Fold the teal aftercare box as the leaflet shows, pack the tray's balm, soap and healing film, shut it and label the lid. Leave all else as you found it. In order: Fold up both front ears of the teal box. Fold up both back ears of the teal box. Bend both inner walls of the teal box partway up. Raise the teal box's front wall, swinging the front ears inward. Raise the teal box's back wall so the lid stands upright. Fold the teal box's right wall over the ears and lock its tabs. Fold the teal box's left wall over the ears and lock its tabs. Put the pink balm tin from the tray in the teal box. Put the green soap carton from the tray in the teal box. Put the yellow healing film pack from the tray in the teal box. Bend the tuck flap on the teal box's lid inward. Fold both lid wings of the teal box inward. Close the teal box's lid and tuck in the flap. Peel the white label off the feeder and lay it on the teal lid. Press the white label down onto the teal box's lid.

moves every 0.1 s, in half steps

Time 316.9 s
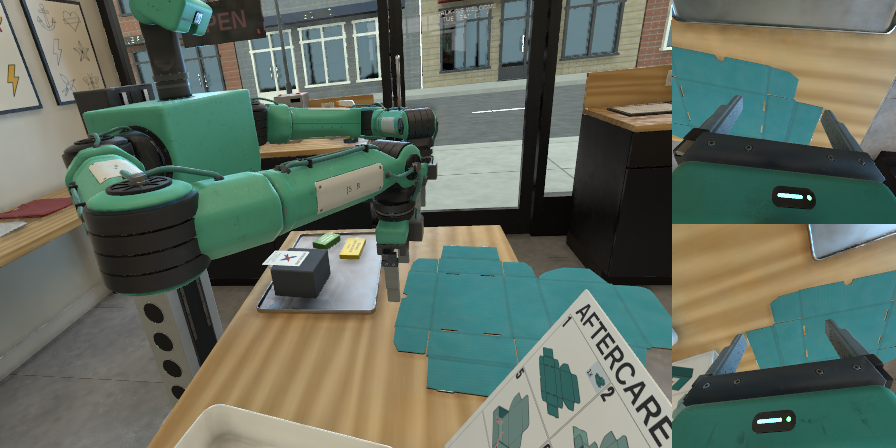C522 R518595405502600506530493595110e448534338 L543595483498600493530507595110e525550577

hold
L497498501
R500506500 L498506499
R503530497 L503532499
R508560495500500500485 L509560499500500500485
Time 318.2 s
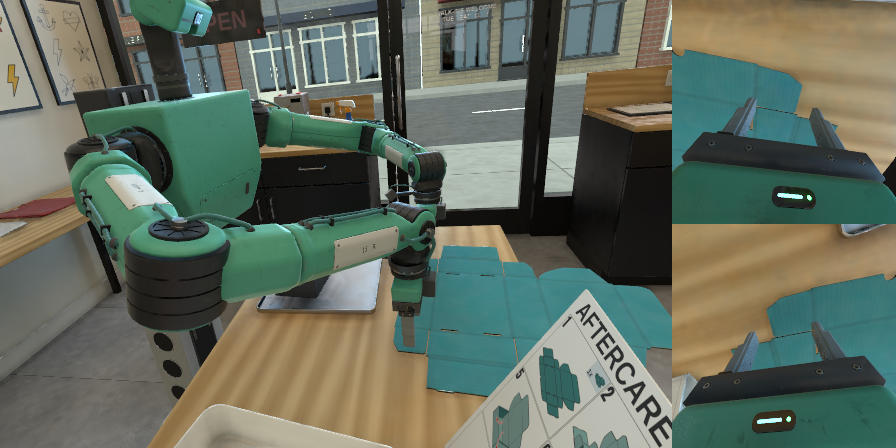C522 R522621403502600506530493595074e450547341 L548621482498600494530507595075e523562575

hold
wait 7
R499498502
hold
R497498501
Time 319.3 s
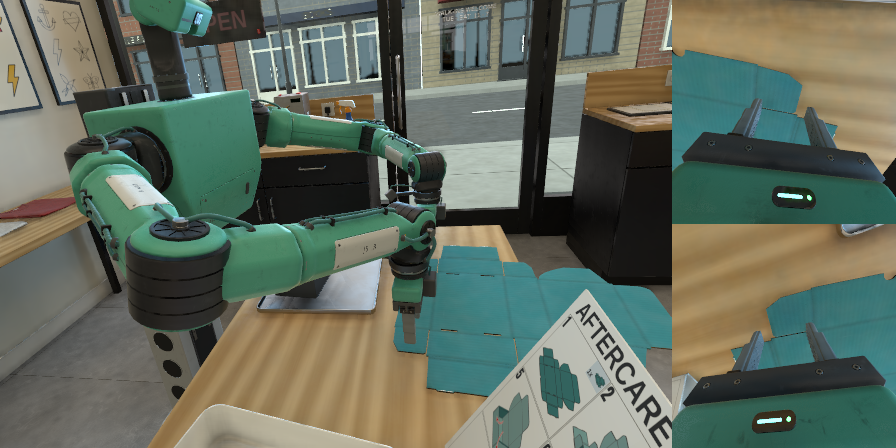C522 R523621403502600507530493595059e451547341 L548621482498600494530507595060e523562575

hold
hold
R497514501 L498514499
R497538503 L498538499498500499500e498512495
R497550503 L496550499
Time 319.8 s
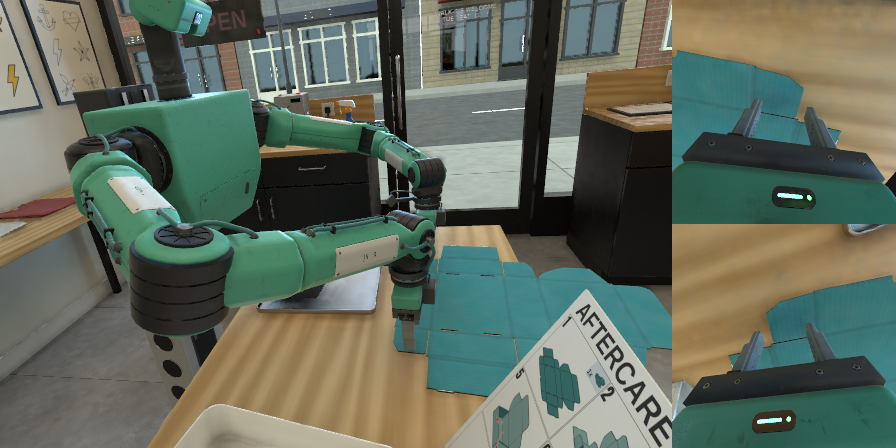C522 R522626403502600506530493595059e451549342 L548626482498600493530507595060e523563574

R499542504 L496542499
R499526504 L497526497
hold
L496506499
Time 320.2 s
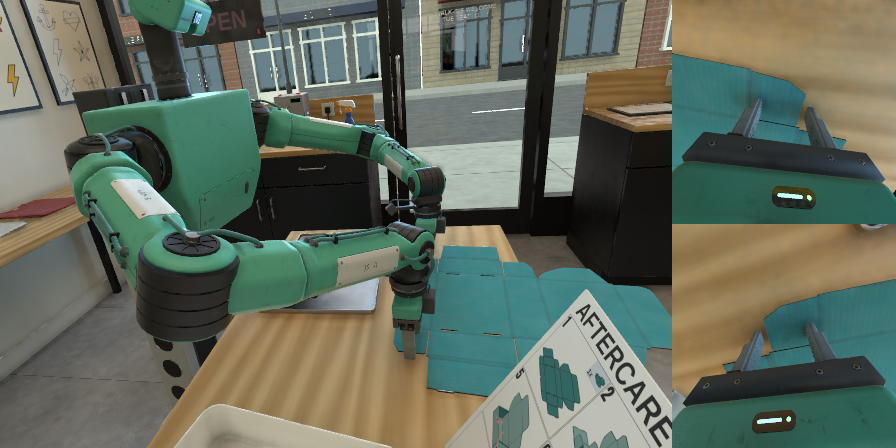C522 R522630403502600506530494595060e451552343 L548630482498600493530507595060e522565574

hold
hold
R500502506 L494502493
R502498516 L491498484
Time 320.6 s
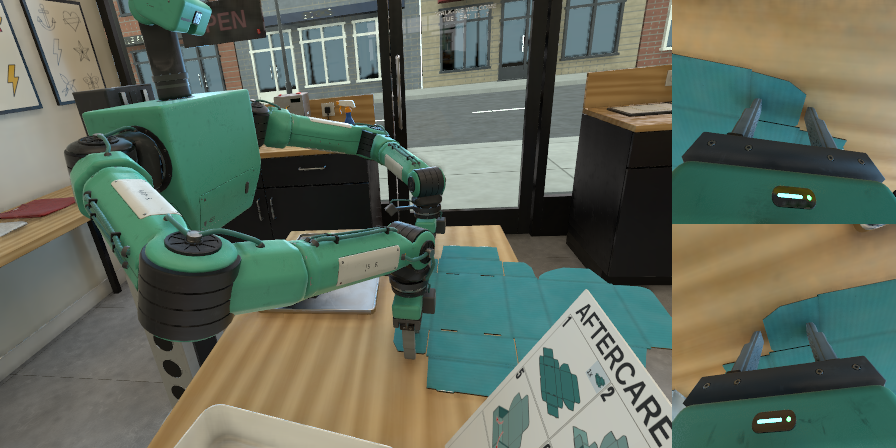C522 R523630404502600505530494595060e452552343 L548630481498600494530506595060e523565573

R504496519 L490496481
R502496511 L494496489
R493496512 L487496495
R483496517 L477496498
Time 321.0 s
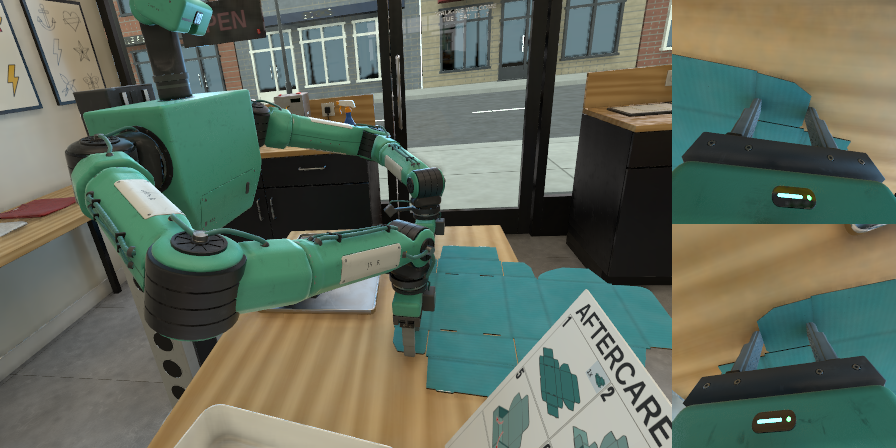C522 R522630405501600505530495595061e453552344 L546630480498600494529506595062e523566572

R473496520 L470496501
R471496519 L468496500
R479490515 L473490498
R491480513505500498500e499490497 L483480494496502500500
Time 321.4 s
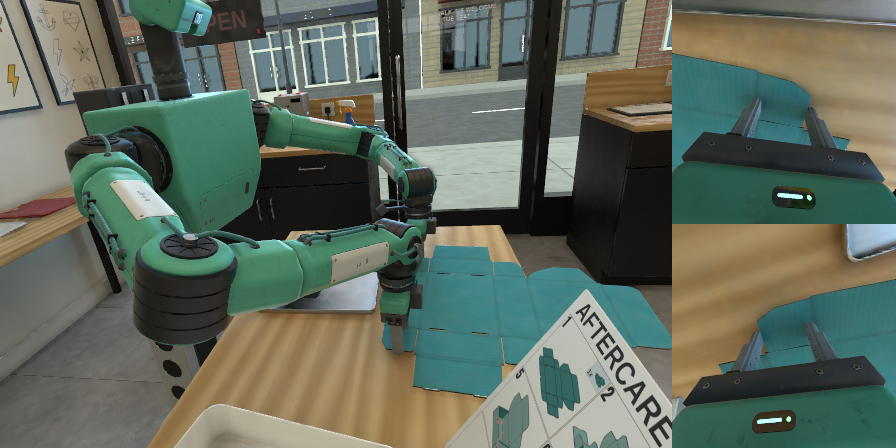C522 R517629407502600505530495595061e451552342 L542629481498600494530506595062e522566574

R501468515 L492468488
R504460519 L491462484
R505456526507498498500 L490458477493500502500
R507456533 L486456469
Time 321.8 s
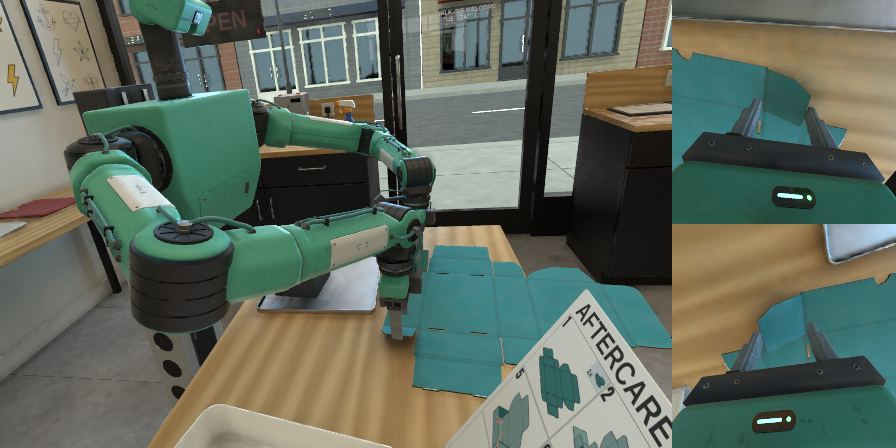C522 R518621409502600507530493595061e451548342 L541622479498600493530507595062e523563574

R510460540508500497500 L485458462492502503500
R512466547510500495500 L483466455490502503497e512492475
R515474551515498495497 L481474450485500505500
R515482555522498493492 L480482447480500507493
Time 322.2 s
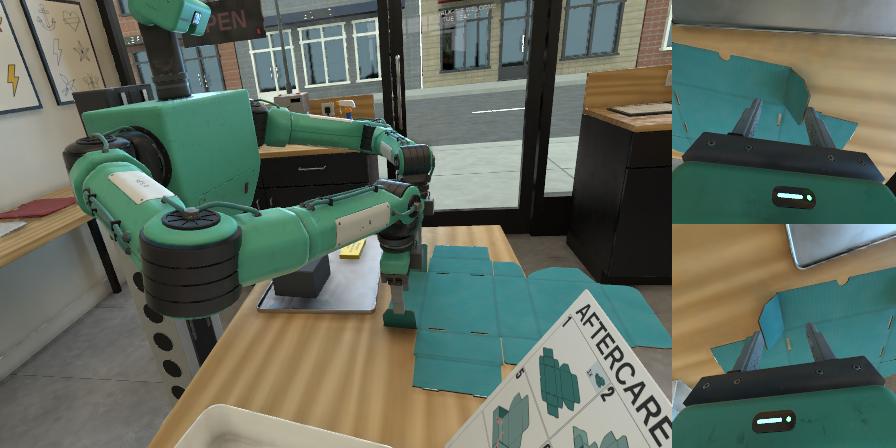C522 R521613418504599512530487595054e454546344 L538613471497599488530513595054e525561570

R515496555524500492500e504518506 L480494447476502508500
R514508553524500492493e500526504 L480508447475502510493
R514522548524500492500e500536506 L480522452475500510500
R512532541524500492495e493540502 L484532459475500510495
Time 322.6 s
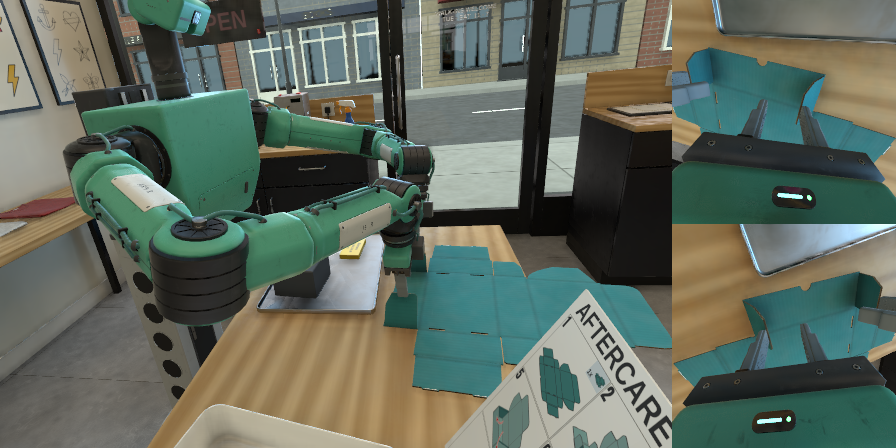C522 R524612427509596526529473592045e455549345 L535612461492596473529528591045e525564567

R507542531524500494500 L487544472477500508500
R506540524522500493494 L490540477478500507494
R501536515516500493500 L491534486483500504500
R498536510 L493534491
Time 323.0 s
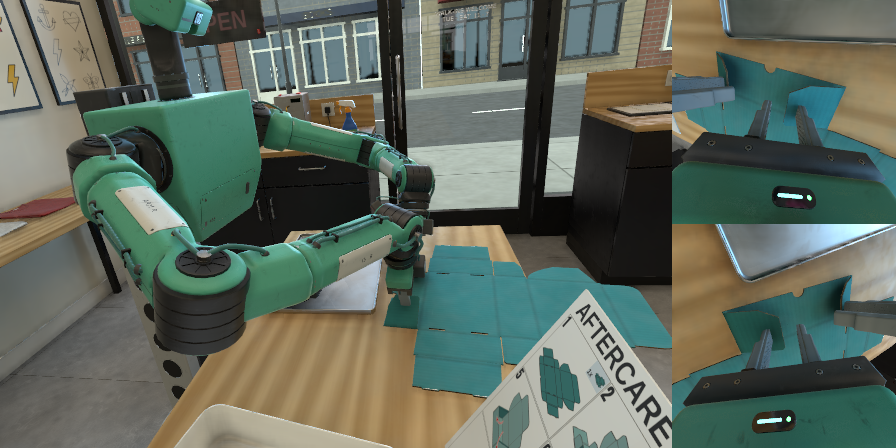C522 R525622432513591540527458587035e453558345 L533622456487591459528542586035e522572569

R498526506 L496526494
R499512502
R496480488495500502500 L502480511505500498500
R491442473488500504504 L508442529512500496504
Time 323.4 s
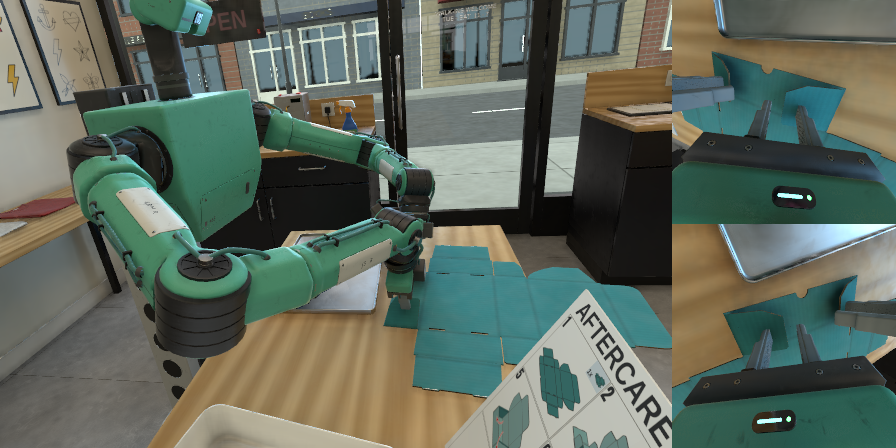C522 R525622431512592538528460587035e453559345 L534622457488592462528540587035e521573569

R491418445478500507500 L526418551524500492500
R496412417466500510510e510416491 L548412570535500488510e526422499
R527434401463500512500 L581434563535500488500e525432486
R565472403473500509506 L612474539527500491505e521456467
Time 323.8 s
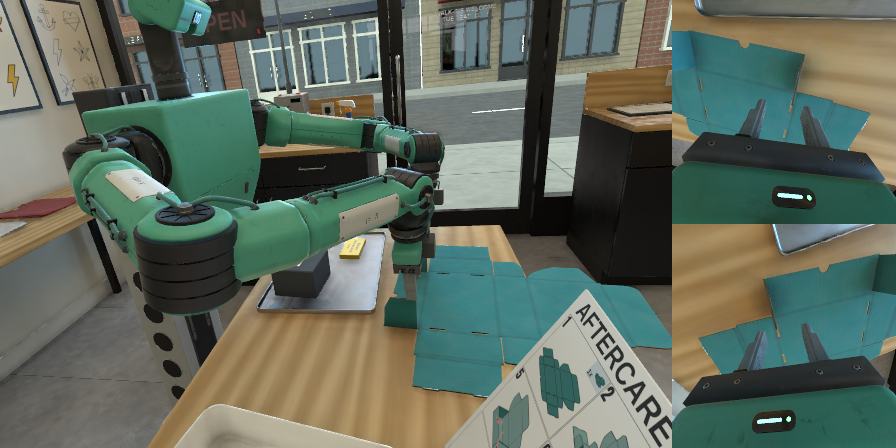C522 R528607414506598517530482594054e454544343 L546607470495598482530518594054e526560570

R595506410482500508500 L631506516519500495500e520478448
R608522415487500506504 L638520504515500495505e518490436
R609532424489500502500 L632532497510500495500e518496425
R606542430491500501500 L627542493508500495500
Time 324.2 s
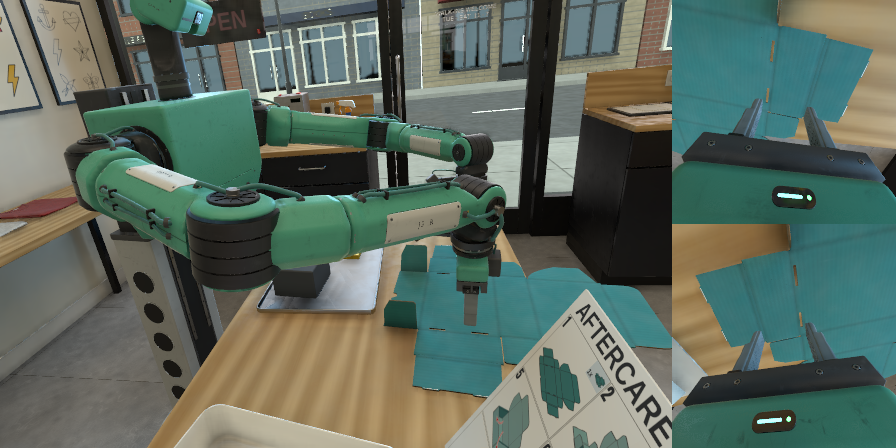C522 R551612397502600509530491595058e464544352 L575612470497600492531509595059e530556558

R596550440494500500500 L613548490
R583550453 L594550489
R555538470 L562536494
L525514497
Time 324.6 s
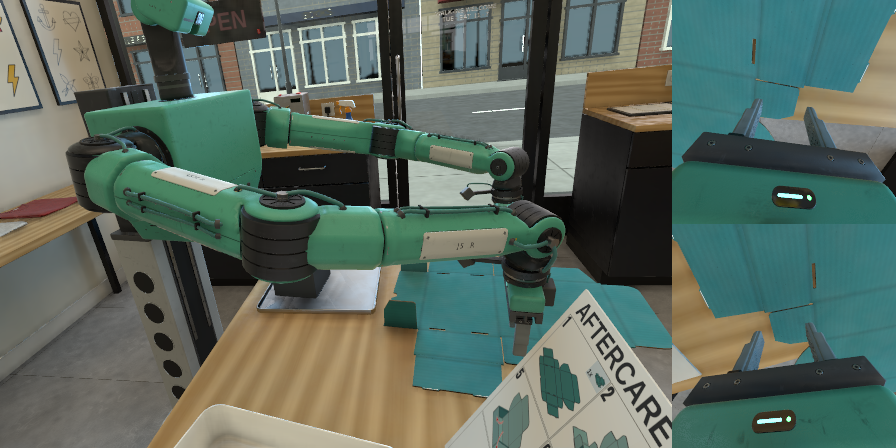C522 R566621388501600507530493595058e474550366 L592621469497600493531507595059e531558542

R501500498 L503500499
hold
hold
R502516501 L501516498
